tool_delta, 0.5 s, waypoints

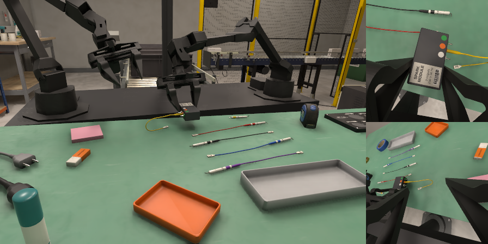R -145 136 652, 51 66 -55, -83 20 -53, 64. L 16 229 681, 21 84 -50, -96 8 -27, 44. Camera 275, 1 37 93, 100 -2 0

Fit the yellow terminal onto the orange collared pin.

R478525499469473507500 L484503526500500500520
